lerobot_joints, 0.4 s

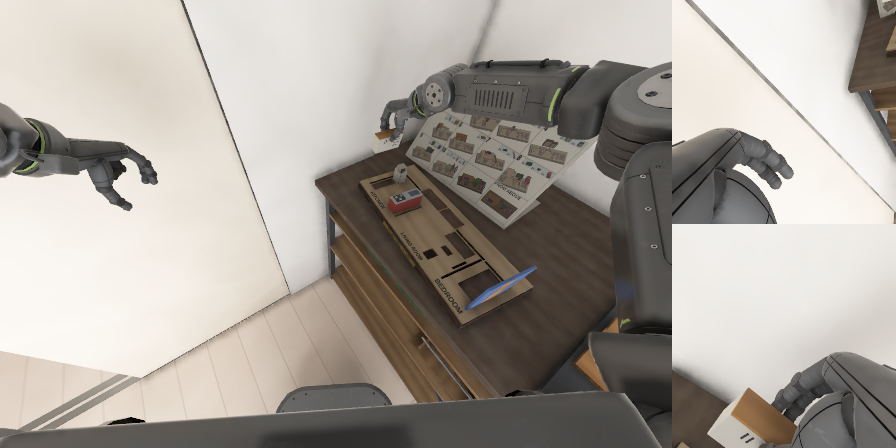R joints 108 31 -126 68 109 -27 13, 708 -176 216, 13 10 -99, 93 35 15, 20, tips 13 22 104, 20 54 106, 6 55 105, -9 35 47, -18 35 43. L joints 130 85 -113 127 83 -70 35, 442 311 293, 0 0 -100, -99 17 0, 48, tips 12 -9 104, 20 -69 106, 5 -70 105, -8 -34 56, -18 -32 50. Torso joints 702. Base. Camera 129 -3 585, 61 -4 -79, -6 -100 0
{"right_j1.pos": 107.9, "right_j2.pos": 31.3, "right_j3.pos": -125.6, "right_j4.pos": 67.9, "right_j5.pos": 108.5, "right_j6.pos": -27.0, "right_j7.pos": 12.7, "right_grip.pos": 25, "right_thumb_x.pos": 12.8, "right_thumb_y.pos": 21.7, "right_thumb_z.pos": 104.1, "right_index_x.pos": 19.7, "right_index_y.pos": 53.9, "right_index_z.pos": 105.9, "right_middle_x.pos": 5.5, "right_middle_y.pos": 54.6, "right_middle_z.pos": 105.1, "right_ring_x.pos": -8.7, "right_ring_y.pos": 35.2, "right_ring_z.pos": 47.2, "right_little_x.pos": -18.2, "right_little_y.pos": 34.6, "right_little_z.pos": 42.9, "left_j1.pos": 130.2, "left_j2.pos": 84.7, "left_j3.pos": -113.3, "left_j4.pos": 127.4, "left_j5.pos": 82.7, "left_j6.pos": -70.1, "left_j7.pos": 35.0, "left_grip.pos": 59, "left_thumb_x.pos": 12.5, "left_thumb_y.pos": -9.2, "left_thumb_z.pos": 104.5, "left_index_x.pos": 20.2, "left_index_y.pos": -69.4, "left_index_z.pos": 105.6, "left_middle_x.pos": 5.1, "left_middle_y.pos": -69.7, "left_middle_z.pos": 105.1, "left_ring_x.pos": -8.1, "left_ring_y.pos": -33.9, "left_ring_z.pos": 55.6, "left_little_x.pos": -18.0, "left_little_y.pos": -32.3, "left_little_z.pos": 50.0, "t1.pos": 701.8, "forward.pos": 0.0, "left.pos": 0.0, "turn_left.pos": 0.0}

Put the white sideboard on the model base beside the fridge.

{"right_j1.pos": 105.7, "right_j2.pos": 31.4, "right_j3.pos": -126.0, "right_j4.pos": 67.5, "right_j5.pos": 107.7, "right_j6.pos": -24.8, "right_j7.pos": 13.1, "right_grip.pos": 6, "right_thumb_x.pos": 14.6, "right_thumb_y.pos": 39.3, "right_thumb_z.pos": 98.6, "right_index_x.pos": 18.2, "right_index_y.pos": 43.6, "right_index_z.pos": 102.4, "right_middle_x.pos": 5.1, "right_middle_y.pos": 47.1, "right_middle_z.pos": 102.1, "right_ring_x.pos": -8.4, "right_ring_y.pos": 34.9, "right_ring_z.pos": 47.4, "right_little_x.pos": -17.8, "right_little_y.pos": 34.6, "right_little_z.pos": 42.8, "left_j1.pos": 130.2, "left_j2.pos": 84.6, "left_j3.pos": -113.3, "left_j4.pos": 127.3, "left_j5.pos": 82.7, "left_j6.pos": -70.1, "left_j7.pos": 35.0, "left_grip.pos": 60, "left_thumb_x.pos": 12.5, "left_thumb_y.pos": -9.1, "left_thumb_z.pos": 104.5, "left_index_x.pos": 19.5, "left_index_y.pos": -69.1, "left_index_z.pos": 105.5, "left_middle_x.pos": 4.9, "left_middle_y.pos": -69.5, "left_middle_z.pos": 105.2, "left_ring_x.pos": -8.2, "left_ring_y.pos": -33.9, "left_ring_z.pos": 55.7, "left_little_x.pos": -17.7, "left_little_y.pos": -32.4, "left_little_z.pos": 49.3, "t1.pos": 701.7, "forward.pos": 0.0, "left.pos": 0.0, "turn_left.pos": 0.0}
